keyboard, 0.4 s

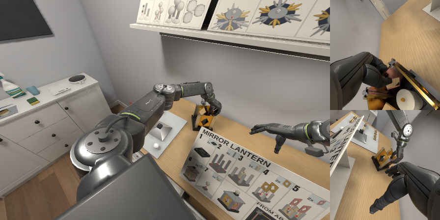R 411 413 242, 0 100 0, -45 0 89, 81, tips 13 -10 103, 18 89 104, 3 90 105, -11 90 102, -24 88 86. L 317 522 508, 2 100 1, -97 1 25, 8, tips 12 -28 105, 18 -49 105, 3 -48 105, -11 -46 103, -22 -45 91. Base. Head 52 44. Camera 654, 0 69 72, 100 0 0

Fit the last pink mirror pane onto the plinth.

L> r4 z10 thumb 0 -1 1 ring -1 -4 0 little 0 -3 0
